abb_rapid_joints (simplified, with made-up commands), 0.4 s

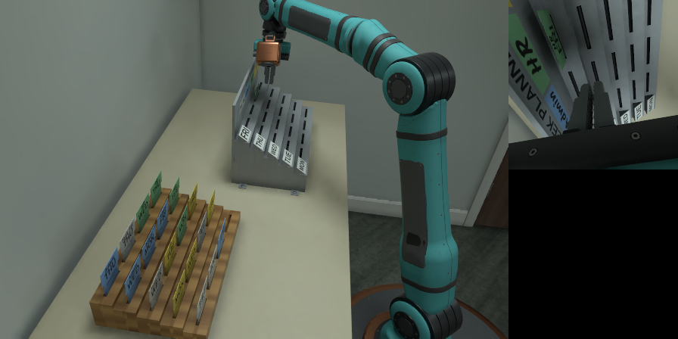R joints 53 16 76 6 93 -139, 525 -573 243, 2 13 -99, -100 6 -2, 4. Base. Camera 473 739 812, 5 -82 -58, -99 -9 4
MoveAbsJ [52.7,15.6,76.1,5.6,93.0,-139.1], v10, fine, tool0;
g_MoveTo 4.4;
Set_base [0.0,0.0,0.0];

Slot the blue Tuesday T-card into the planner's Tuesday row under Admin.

MoveAbsJ [48.8,8.7,84.2,6.0,91.7,-135.3], v200, fine, tool0;
g_MoveTo 7.2;
Set_base [0.0,0.2,0.0];
